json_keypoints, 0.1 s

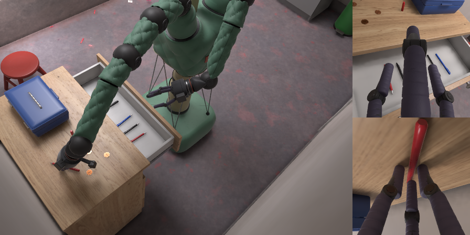R 181 -908 798, -34 -30 -89, 91 -35 -23, 21. L 234 -475 948, -47 -81 -34, -74 15 66, 60. Camera 749 -964 1931, -33 43 -84, 67 73 11
{"right": {"points": [221.4, -871.0, 904.8, 162.3, -900.5, 802.5, 199.3, -914.6, 793.3]}, "left": {"points": [290.3, -377.7, 989.0, 204.3, -469.3, 974.6, 263.2, -481.3, 921.7]}}

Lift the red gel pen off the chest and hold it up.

{"right": {"points": [220.7, -871.7, 900.9, 171.0, -904.7, 796.3, 189.2, -911.6, 791.8]}, "left": {"points": [290.4, -378.2, 988.7, 204.4, -469.8, 974.3, 263.3, -481.8, 921.4]}}
